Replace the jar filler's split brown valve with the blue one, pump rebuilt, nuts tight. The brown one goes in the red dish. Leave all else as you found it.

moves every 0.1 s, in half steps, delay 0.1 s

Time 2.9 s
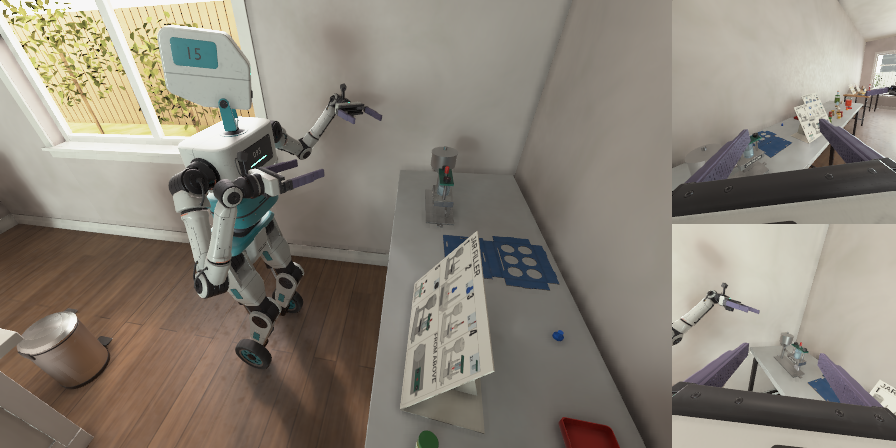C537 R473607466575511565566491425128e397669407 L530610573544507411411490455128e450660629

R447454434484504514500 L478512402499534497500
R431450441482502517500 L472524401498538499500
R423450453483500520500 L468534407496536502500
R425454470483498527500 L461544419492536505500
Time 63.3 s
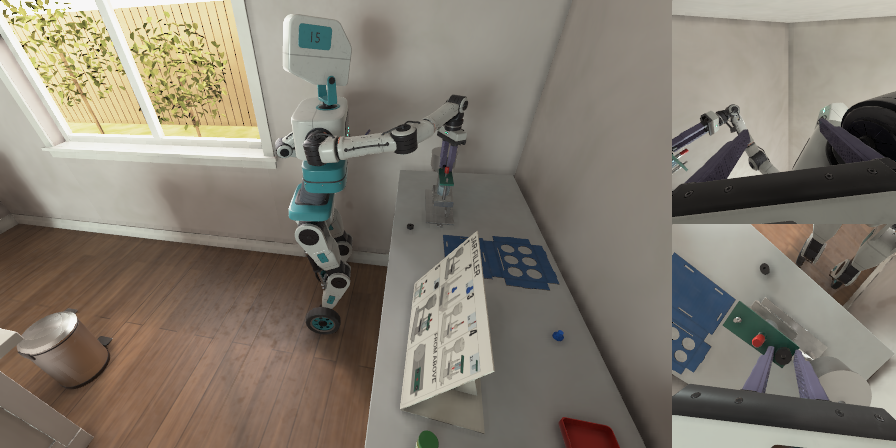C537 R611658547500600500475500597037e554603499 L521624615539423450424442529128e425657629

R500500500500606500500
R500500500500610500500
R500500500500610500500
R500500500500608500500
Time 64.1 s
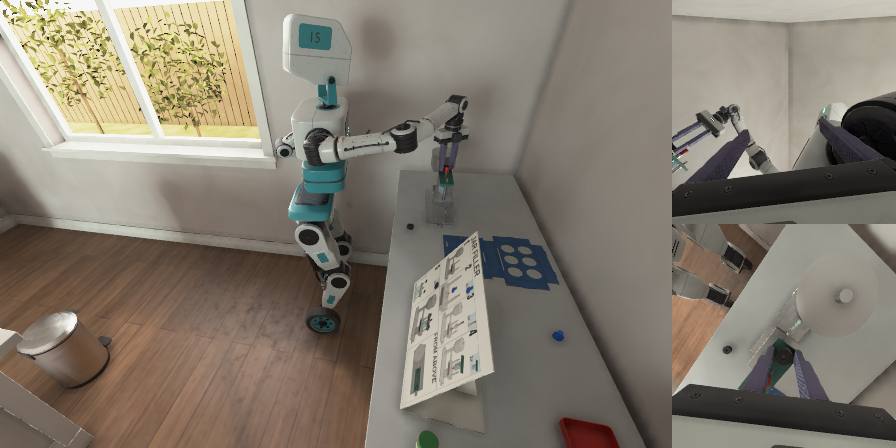C537 R611657547500600500598500519037e554602499 L522624615539423450424442529128e425657629

R500502500500608500500
R501502498500610500500
R501500498500610500500
R500500500500608500500
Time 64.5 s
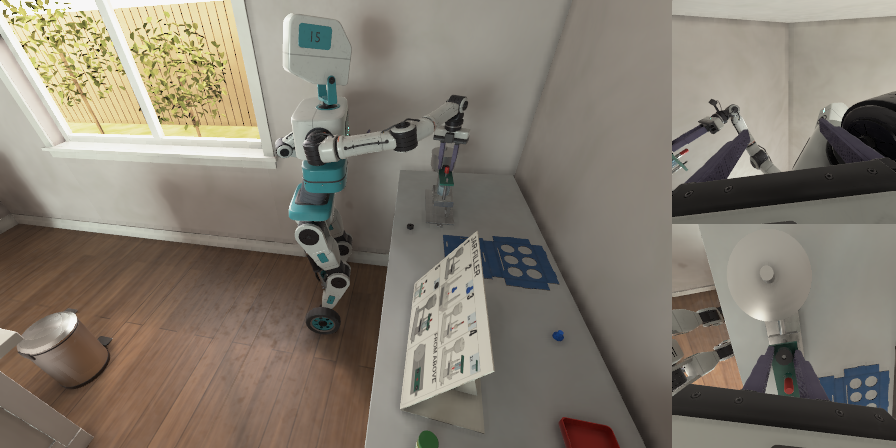C537 R611658546500600500573500432037e554601499 L522624615539423450424442529128e425657629

R500500500500608500500
R500500500500610500500
R500498500500610500500
R500498500500608500500
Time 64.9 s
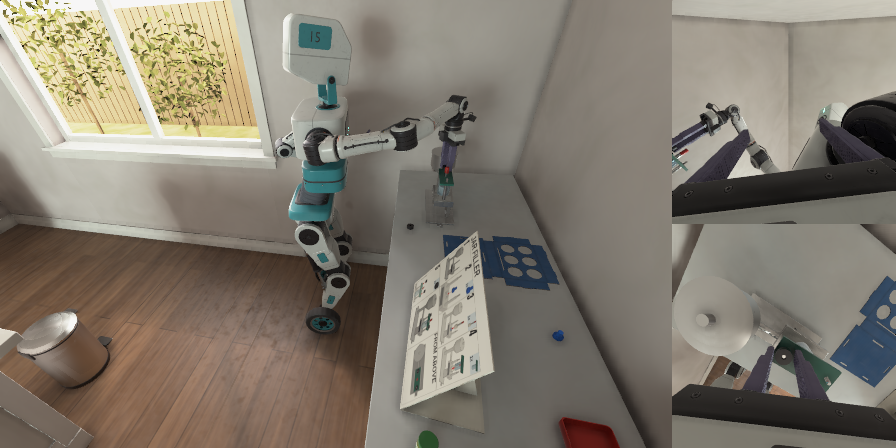C537 R611658546500600500499500400037e554600499 L522624615539423450424442529128e425657629

R500500500498608499500
R500502500498608499500
R499500502500610500500
R500500500500610500500
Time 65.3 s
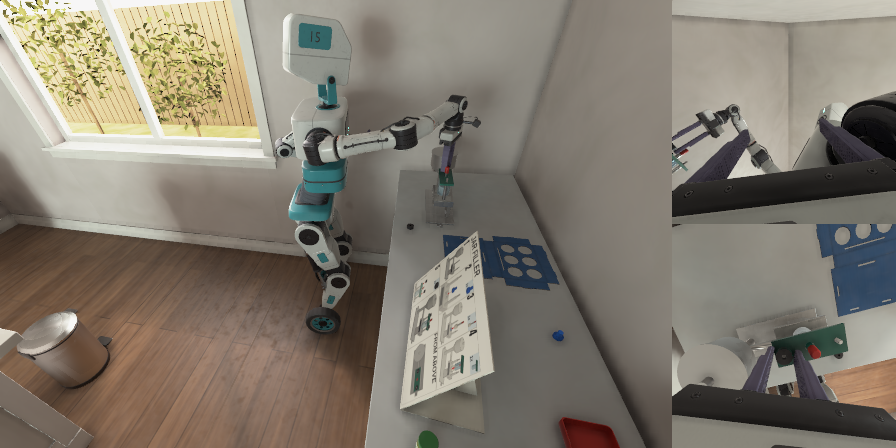C537 R611658546500600500426500433037e554599499 L521624615539423450424442529128e425657629

R500500500500608500500
R499500502500608500500
R500500500500610500500
R500500500500602500500
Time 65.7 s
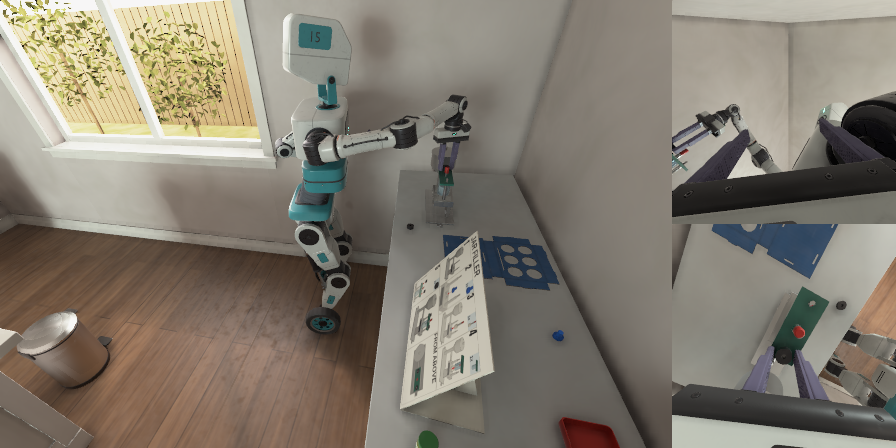C537 R611658547500600500400500500037e554598499 L521624615539423450424442529128e425657629

R500500500502562501500
R500500500502522501500
hold
R500500500500498500463
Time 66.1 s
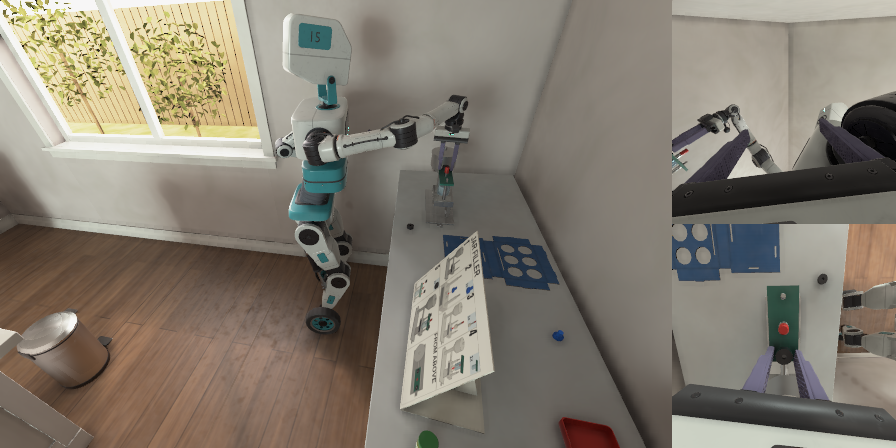C537 R611658546500600500407500538037e553598499 L521624615539423450424442529128e425657629

hold
hold
hold
hold
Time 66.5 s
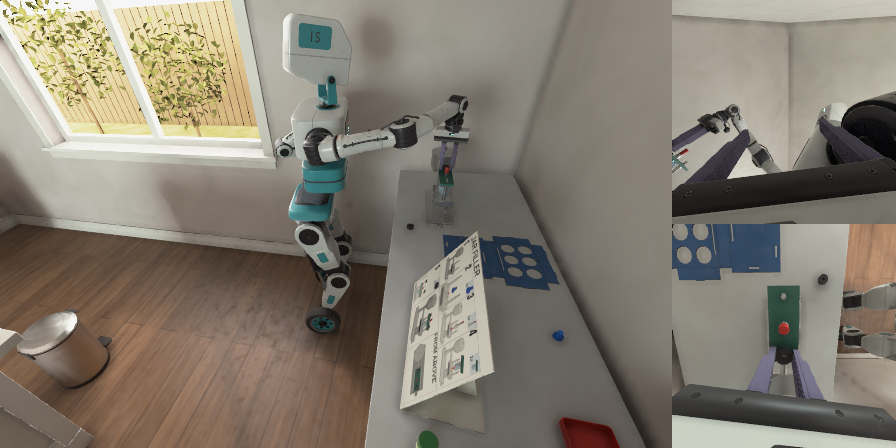C537 R611658546500600500407500537029e553598499 L521624615539423450424442529128e425657629

hold
R500500500500494500500
R500500500500458500500
R500500500500420500500
R500500500500404500500
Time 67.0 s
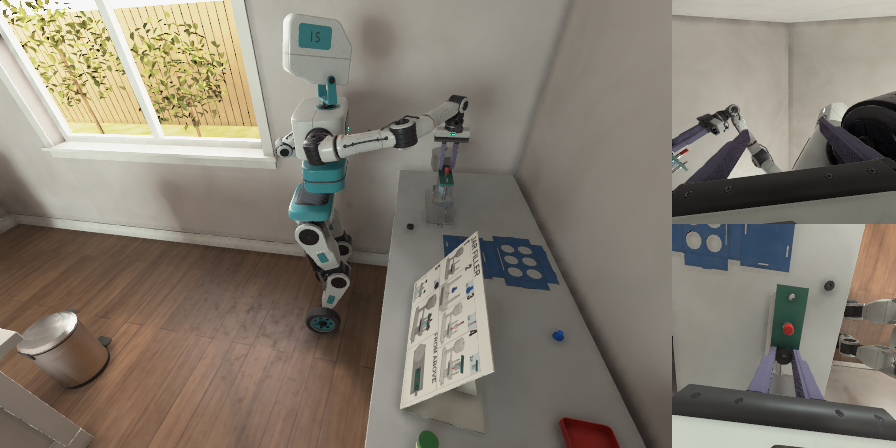C537 R611658546500600500401500516029e554598499 L521624615539423450424442529128e425657629

R500500500500402500500
R500500500500400500500
R500500500500400500500
R500500500500400500500
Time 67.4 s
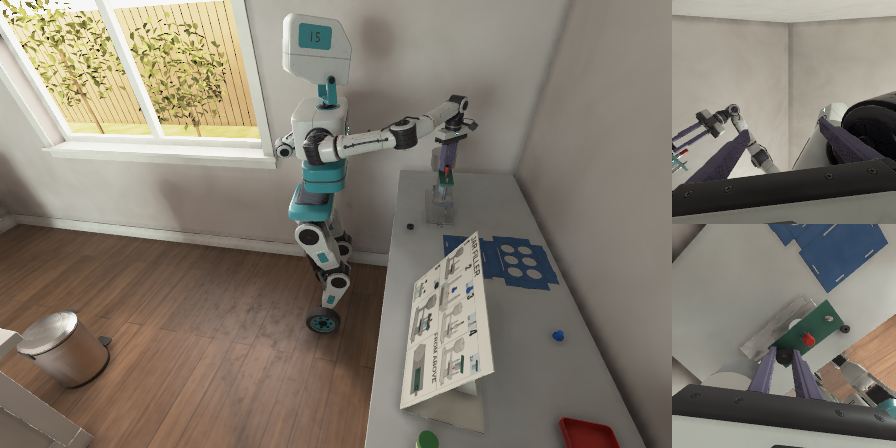C537 R611658546500600500423500436029e554599499 L521624615539423450424442529128e425657629

R500500500500400500500
R500500500501400498500
R500500500501400498500
R500500500500400500500
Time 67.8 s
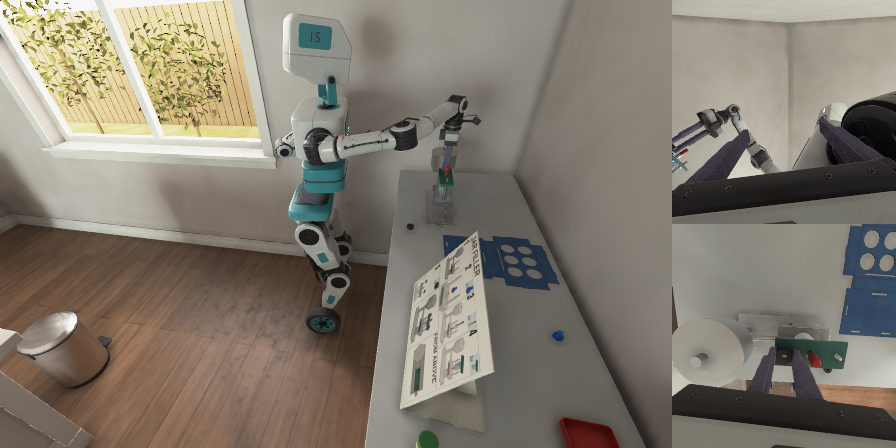C537 R611657546500600500479500402029e554600499 L522624615539423450424442529128e425657629

R500500500500402500500
R500500500500402500500
R500500500500400500500
R500500500500400500500
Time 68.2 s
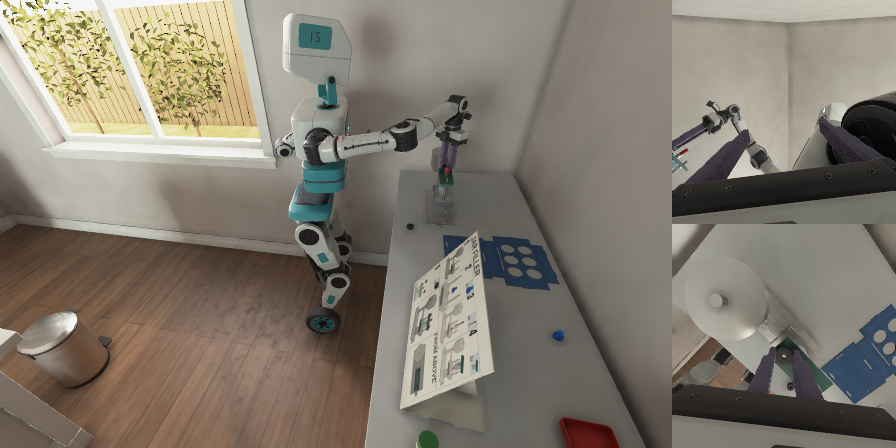C537 R611657546500600500560499420029e554601499 L522624615539423450424442529128e425657629

R500500500500400500500
R500500500500400500500
R499500502500400500500
R499500502500400500500
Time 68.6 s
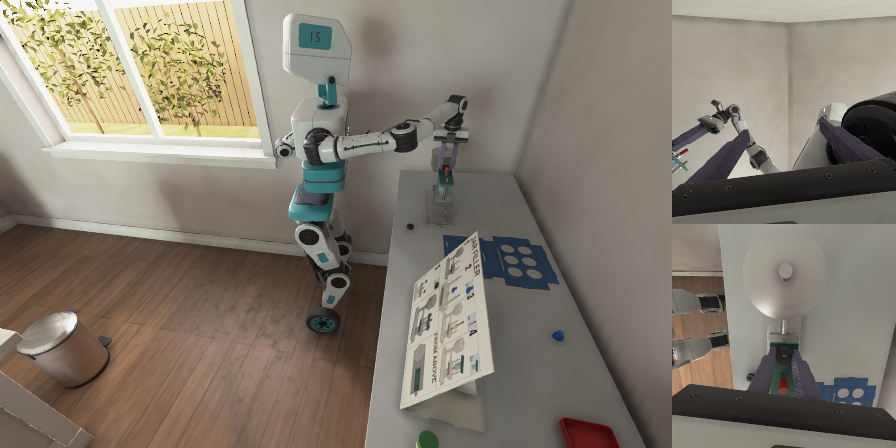C537 R611657546501600500599499483029e554602498 L522624615539423450424442529128e425657629

R499500502500400500500
R499500502500400500500
R499498502500408500500
R499496502500442500500
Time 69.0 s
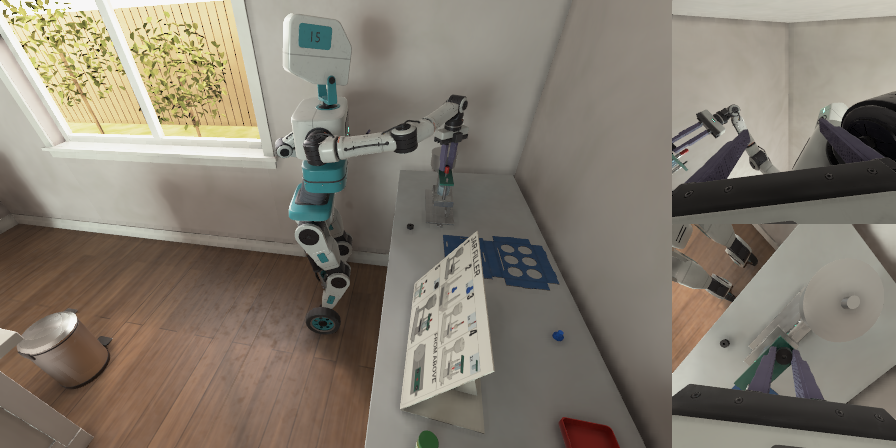C537 R611657546500600500588500547029e554602498 L522624615539423450424442529128e425657629

R500492500
hold
R500496500
hold
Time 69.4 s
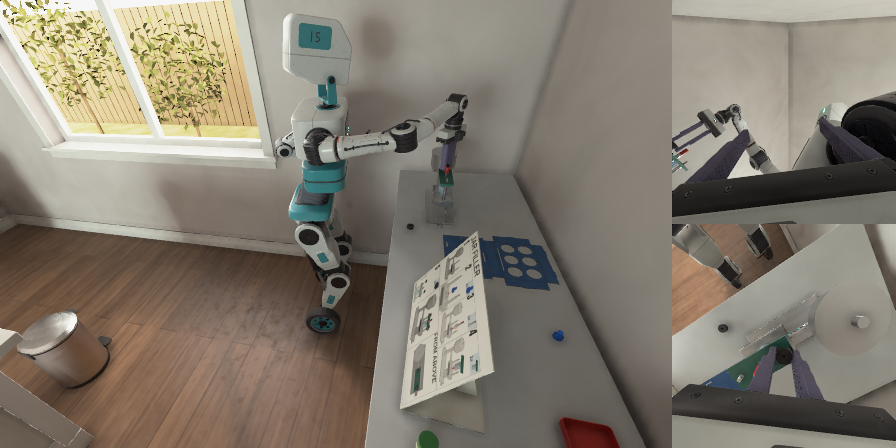C537 R611656546500600500579500561029e554602499 L521624615539423450424442529128e425657629

hold
R500474500
R496448500500502500500
R477440491500512500500
R459448479499524502500
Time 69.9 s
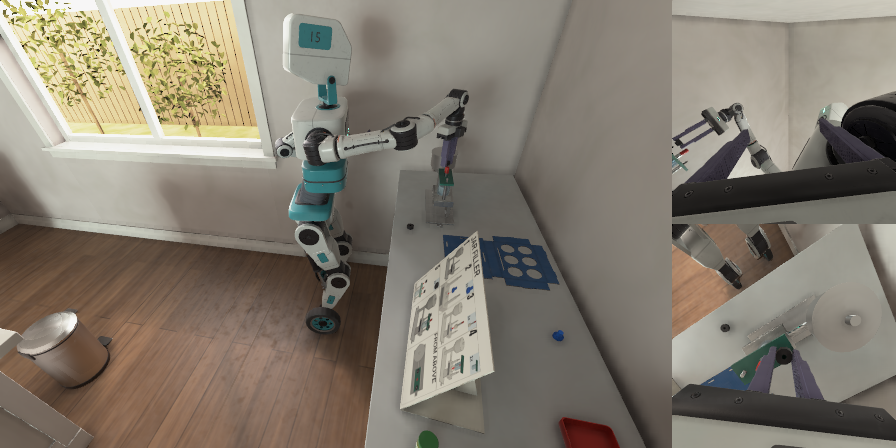C537 R611650546501600500580499561029e554599499 L522624615539423450424442529128e425657629

R445470471499532502500
R438496471502534501500e478492432
R435512469502536501500e474502428
R435520469501536503500
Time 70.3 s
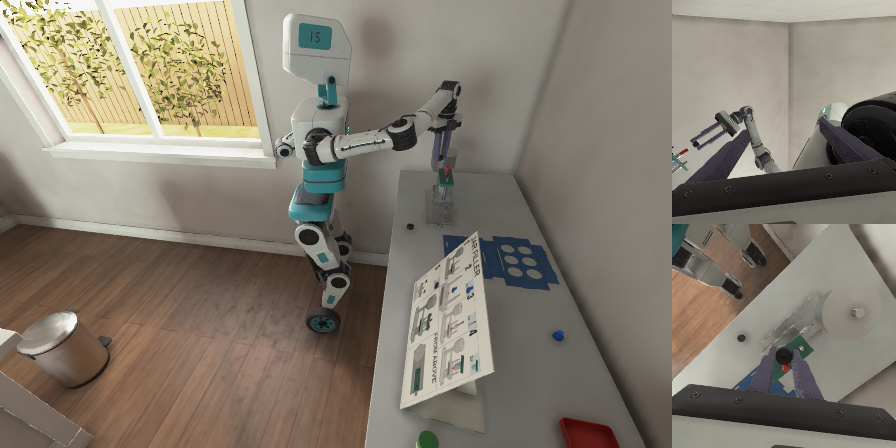C537 R600644541501600500591499542029e550595487 L522624615539423450424442529128e425657629

R436532470501536503500
R437546468501536503500
R442566471501534503500
R447584475501530503500
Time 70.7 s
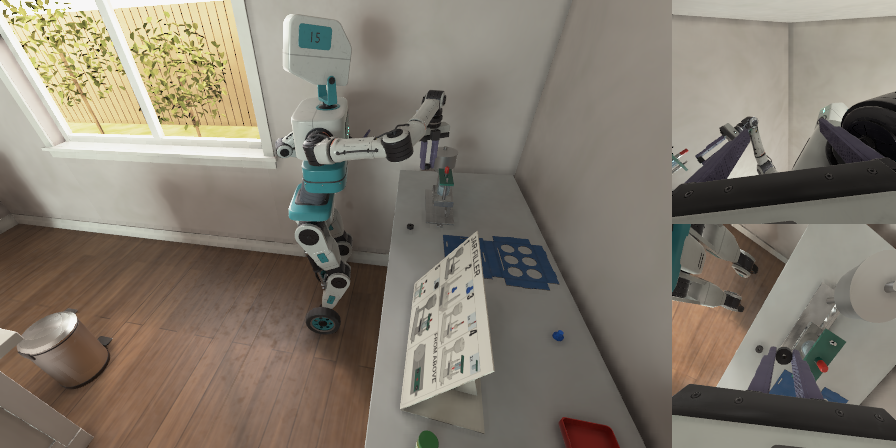C537 R586650534501600500599499515029e544598473 L521624615539423450424442529128e425658630

R458594481499524502500
R469598486500518500500
R479602489500512500500
R485604491500508500500
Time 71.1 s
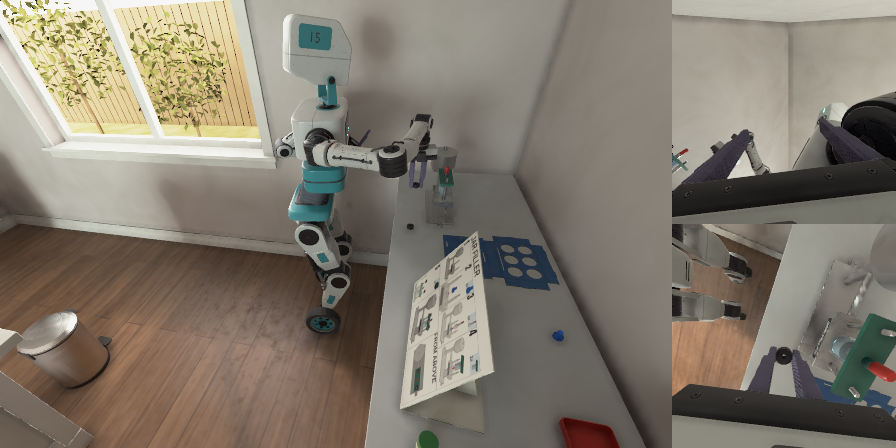C537 R576671530501600500600499496029e539608464 L521624615539423450424442529128e425657630

R490604496500506500500e495540492
R494602499500504500500
R497590498
R498574499
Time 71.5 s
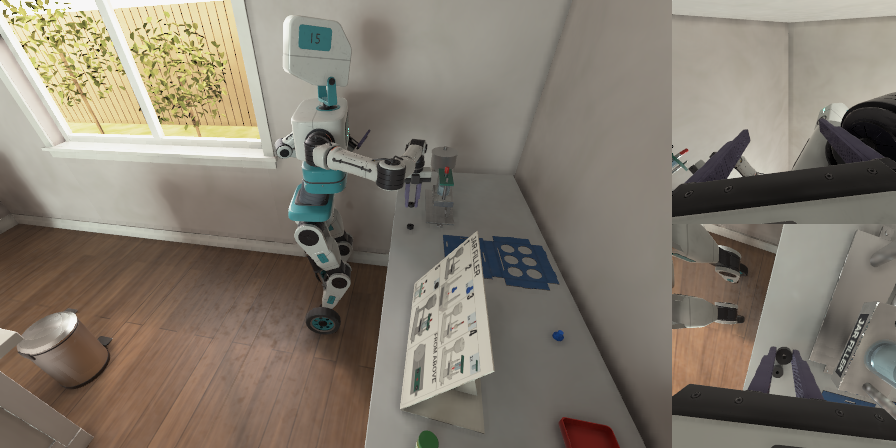C537 R574694529500600500600500491029e538618463 L521624615539423450424442529128e425658629

R500552500
R500534500
R500520500
R500512500500500500515
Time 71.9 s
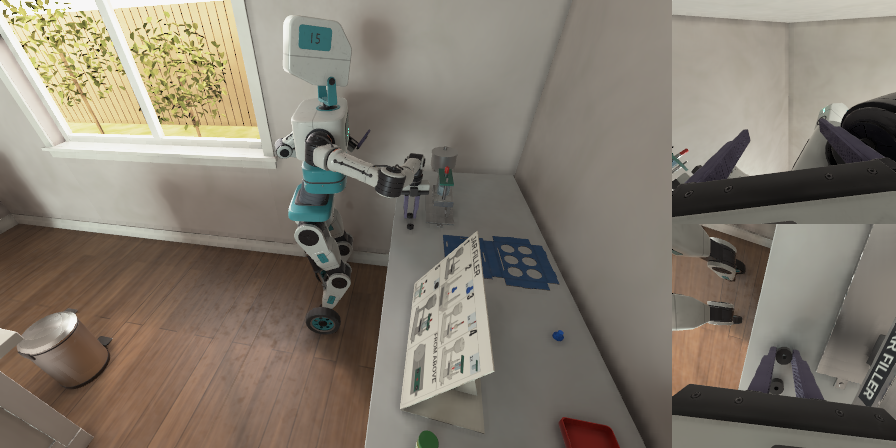C537 R574706528500600500600500491029e538624464 L521624615539423450424442529128e425658629

R500506500
R500502500
hold
hold
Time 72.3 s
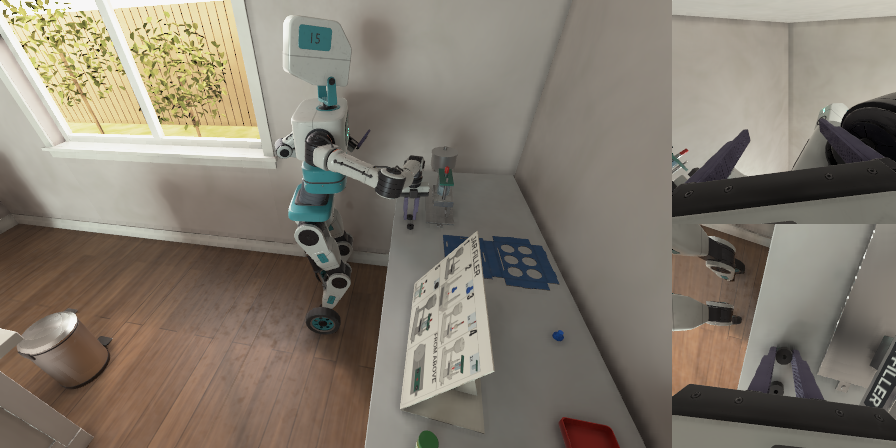C537 R574708528500600500600500491029e538625464 L521624615539423450424442529128e425658629

hold
hold
hold
R500468500
R500432500500500500536
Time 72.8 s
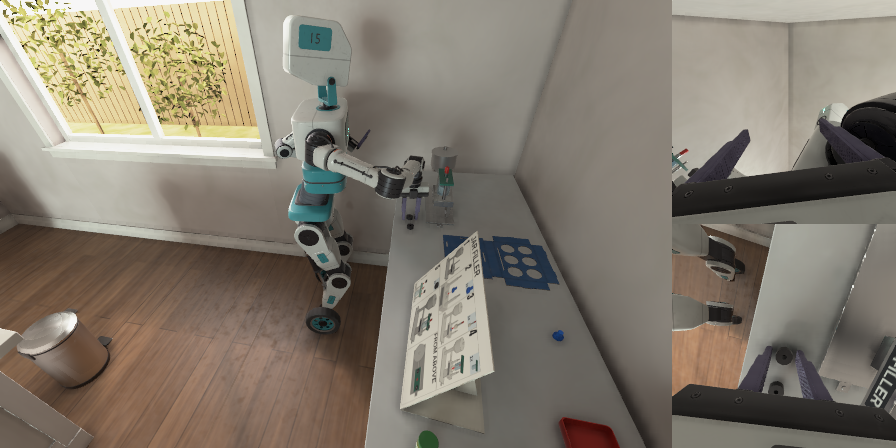C537 R573707528500600500600500491044e538624464 L522624615539423450424442529128e425658629

R502408501
R503396499503500499500
R506390499504502500500
R510390499507502500500e493448493
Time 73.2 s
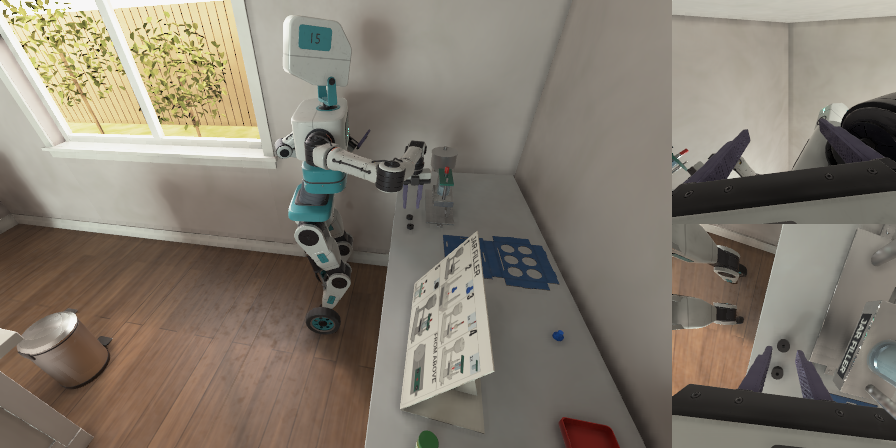C537 R574689528501600501600499491044e538617462 L522624615539423450424442529128e425658629

R516390501510502499500
R523392500514502497500
R533398499521504496500
R545406500529506495500
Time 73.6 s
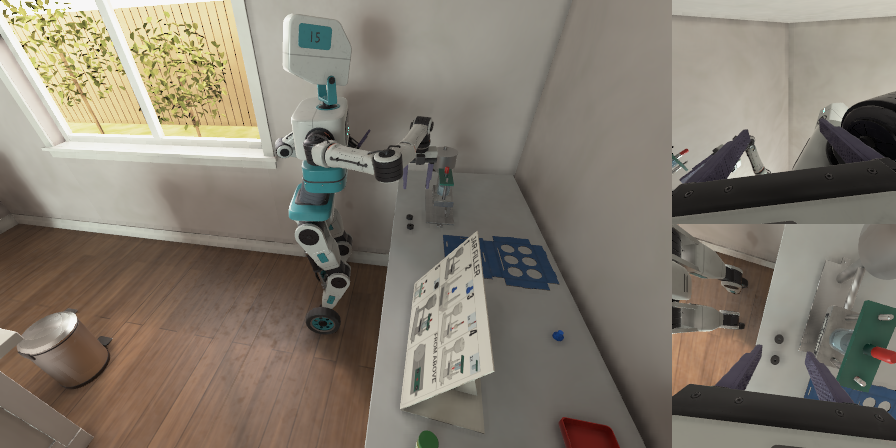C537 R577665528503600508599498490080e535607460 L522624615539423450424442529128e425657629

R550430498535506493500
R555454499536506494500
R557474500536506494500
R557484502537506493500
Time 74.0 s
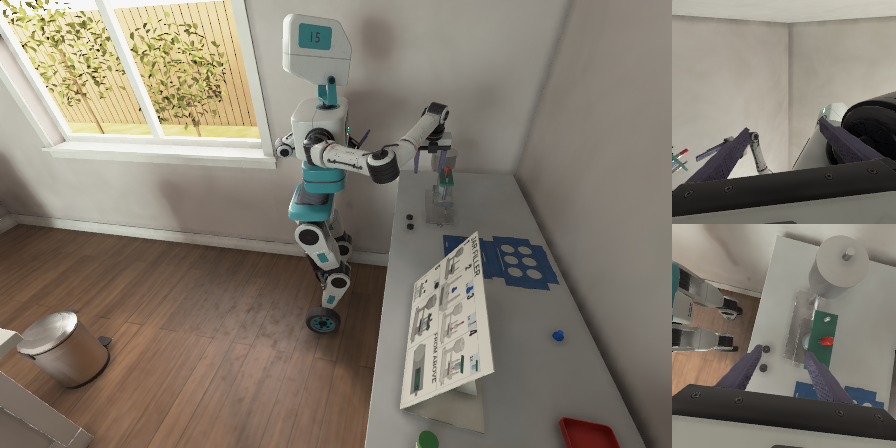C537 R588649528507594532599498485080e531606456 L521624615539423450424442529128e425657629

R558490505539506494500
R558492512538506495500
R557498526534506495500
R551502536528504496500
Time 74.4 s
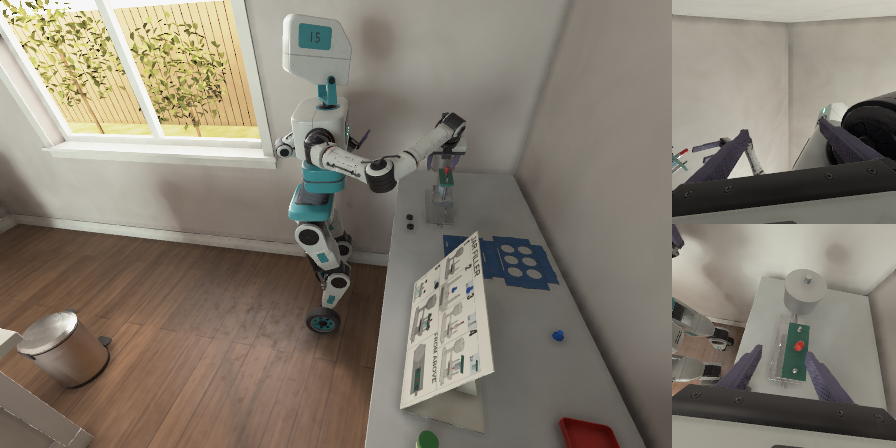C537 R602646530513579560598499479080e531615455 L521624615539423450424442529128e425657629

R535506538518504497500
R521508531509502496500
R508506521e507502507
R504504512e502492501
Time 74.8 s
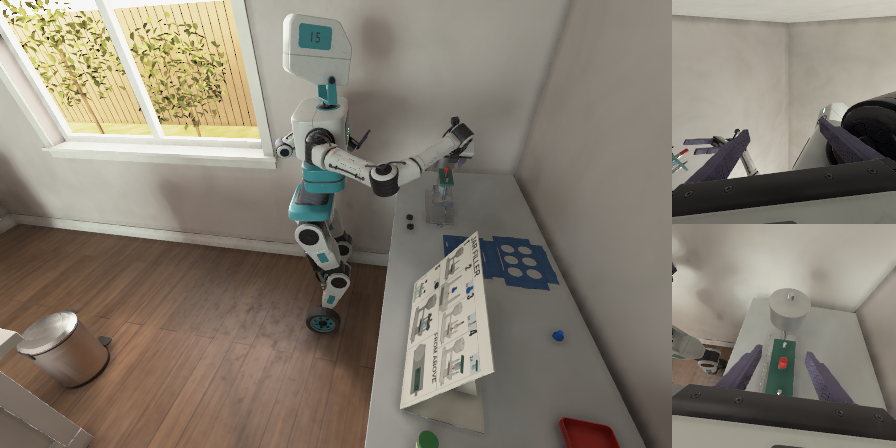C537 R609647538516571569598500478080e534618458 L521624615539423450424442529128e425657629

R503502507e500494500
Re499502502
hold
hold
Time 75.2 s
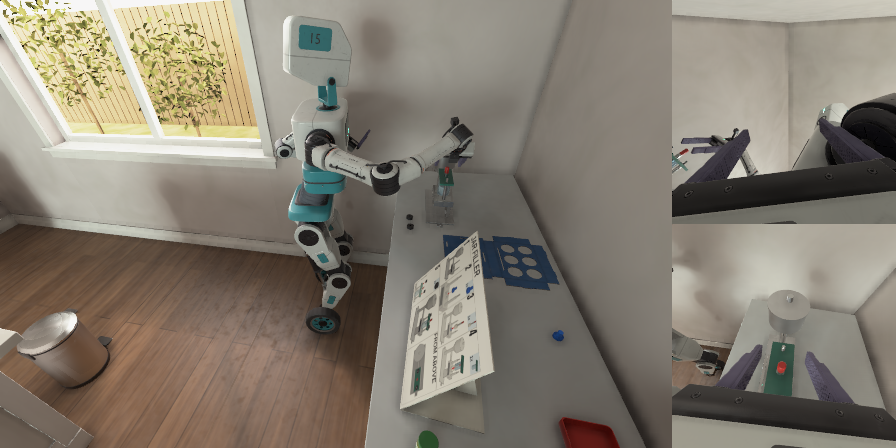C537 R610647539516571569597500478080e534617458 L522624615539423450424442529128e425656629

R499530502
R499552502
R499564502
R500560500
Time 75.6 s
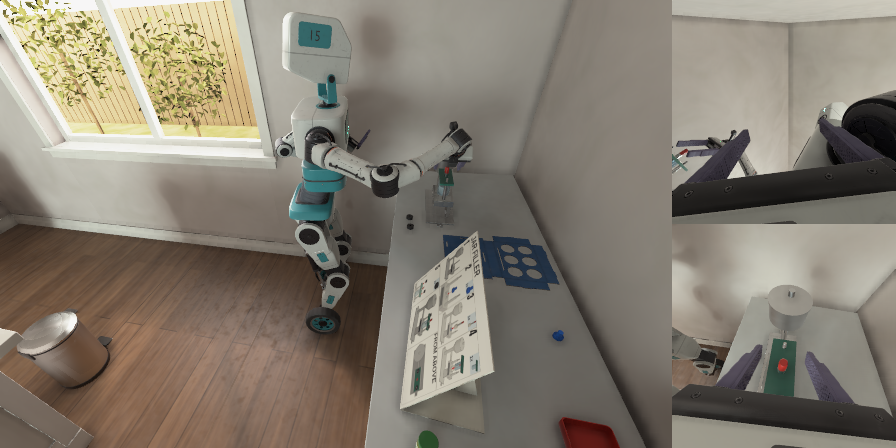C537 R609655539516571569597500478080e533621458 L522624615539423450424442529128e425657629

R500546500
R501532498
R500520500
R500512500
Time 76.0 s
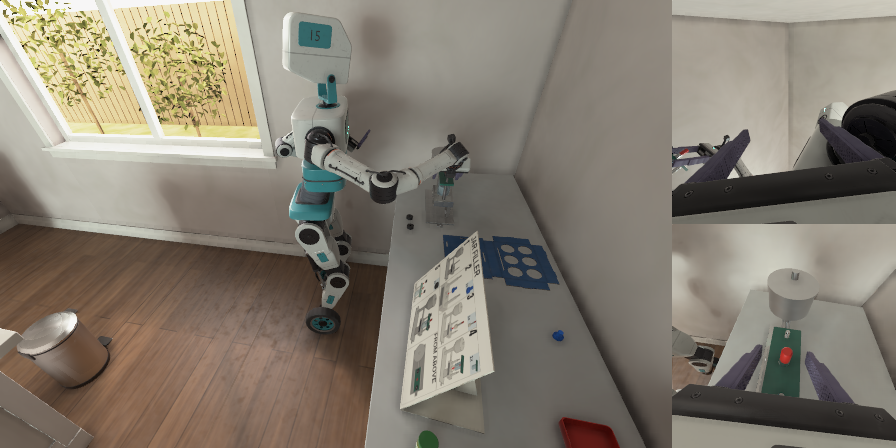C537 R609663539516571569598500478080e532624458 L522624615539423450424442529128e425657629

R500504500
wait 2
R500500500500500500460
R500500500500500500460
R500500500500500500460
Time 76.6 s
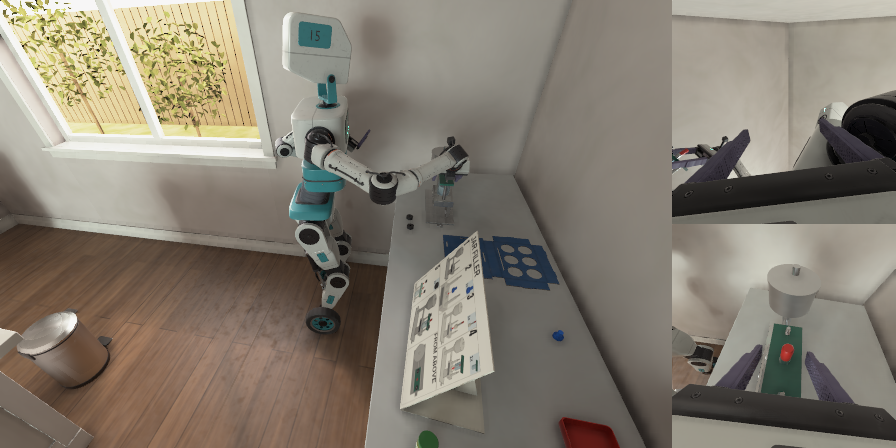C537 R609665539516571569597500478080e532625458 L521624615539423450424442529128e425657629

R500500500500500500460
R500500500500500500460
R500500500500500500490
R500500500500500500490
R500500500500500500490
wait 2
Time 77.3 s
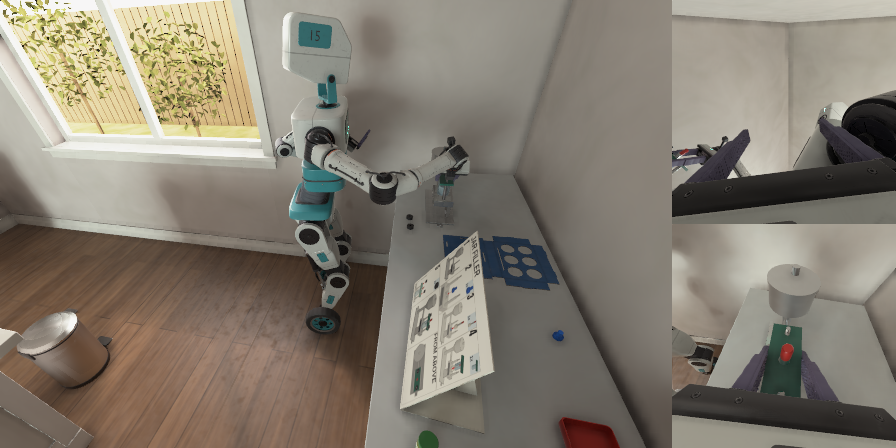C537 R609665539516571569597500478054e532625458 L521624615539423450424442529128e425657629

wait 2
R500478500
R500454500
R500436500
R500430500
R500414500
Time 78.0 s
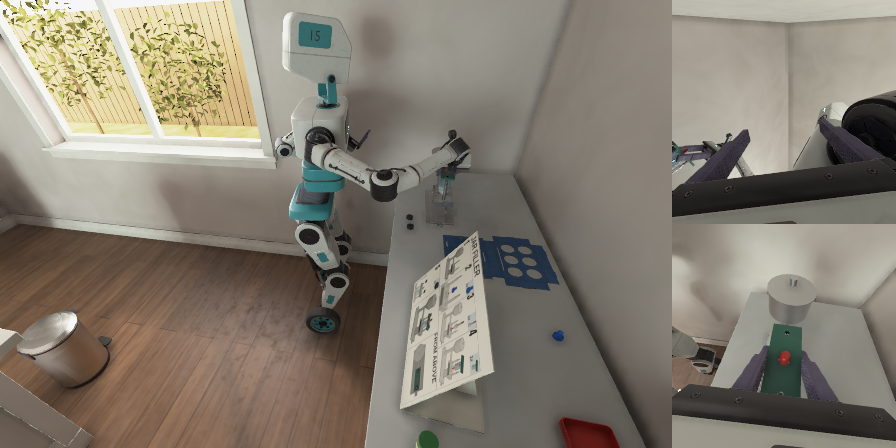C537 R609655539516571569597500478054e533620458 L521624615539423450424442529128e425657629

R500400500
R499394502
R496402507
R477442533e502466504
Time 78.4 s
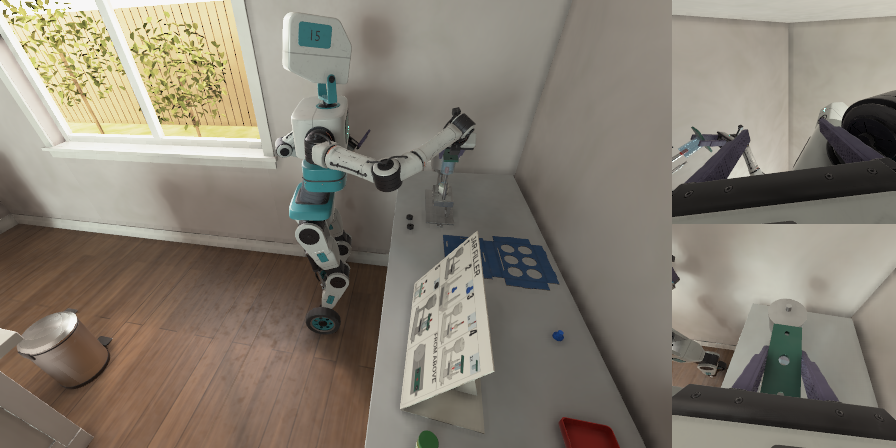C537 R609636539516571569597500478054e536613460 L522624615539423450424442529128e425657629

R459486562
R449520574
R447540578
R448550576
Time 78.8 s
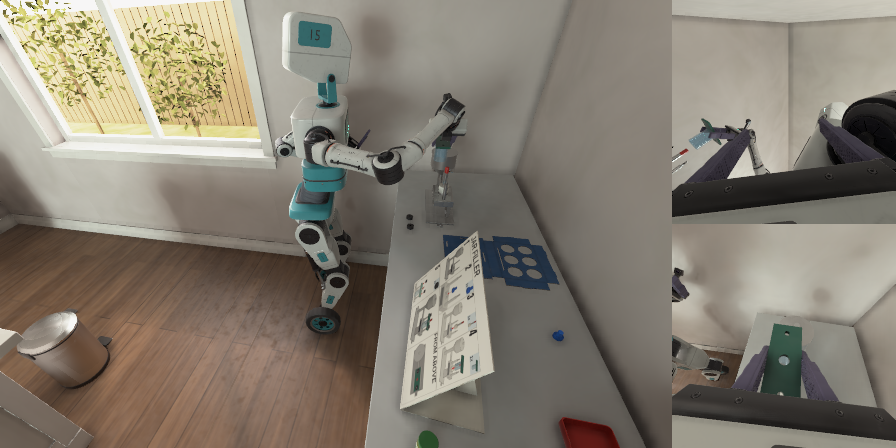C537 R602631550516571568597499477054e536609460 L521624615539423450424442529128e425656629

R450554573
R455564566
R460572557
R465582549
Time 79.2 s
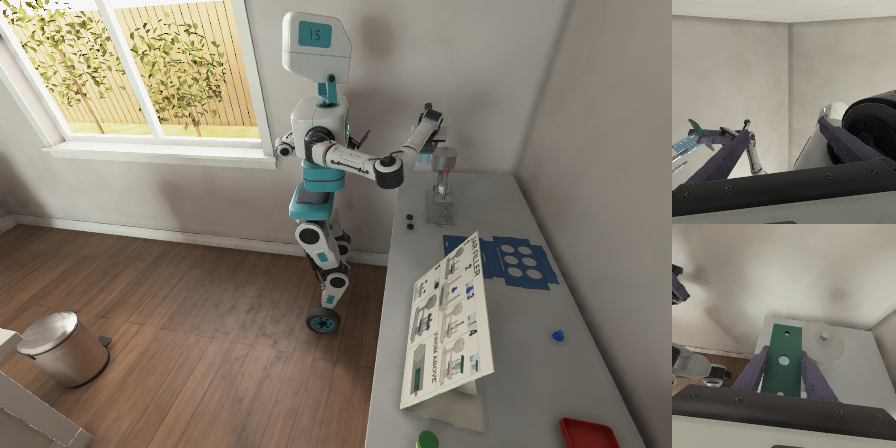C537 R591643566516571569597499477054e537614461 L521624615539423450424442529128e425656629

R470590540
R478596531
R485598521e500538507
R489600514e499536506
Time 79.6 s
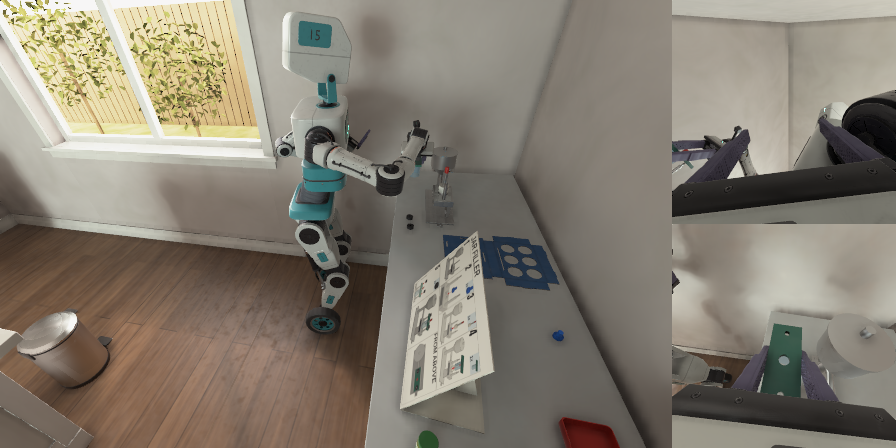C537 R584666576516571569598500478054e538624464 L522624615539423450424442529128e425656629

R492600509
R497588505
R497572501
R499552497
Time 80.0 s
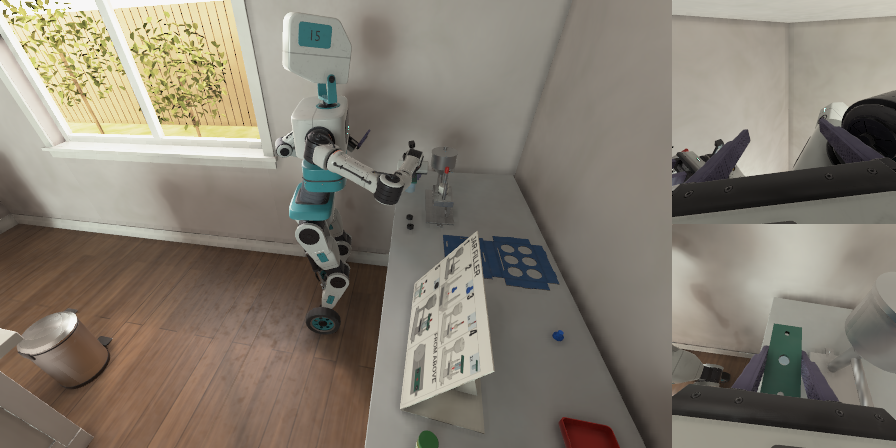C537 R583687578516571569598500478054e537633466 L522624615539423450424442529128e425657629

R498534499
R500518500
R500510500
R501504498
